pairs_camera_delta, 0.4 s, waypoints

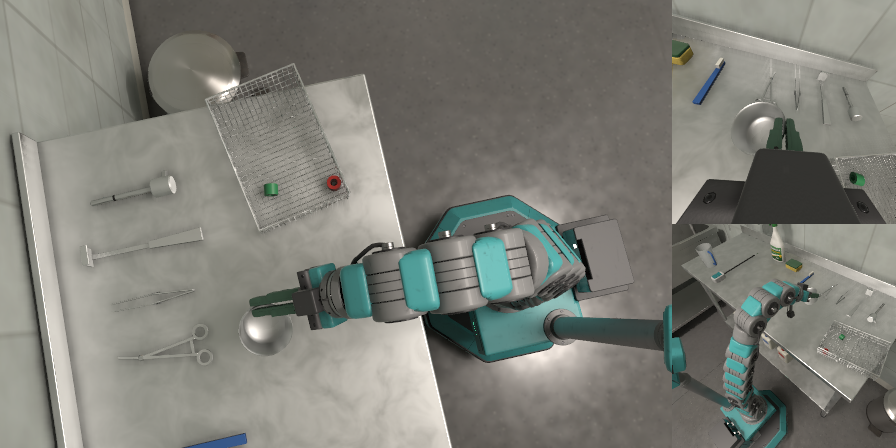R -111 121 897, -79 19 58, -24 -97 0, 4. Camera 1924, -1 -14 -99

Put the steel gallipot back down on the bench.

position x=+1 y=+37 z=+42 rotation rx=-11.7 ry=+7.1 rz=+6.0 grip=-4
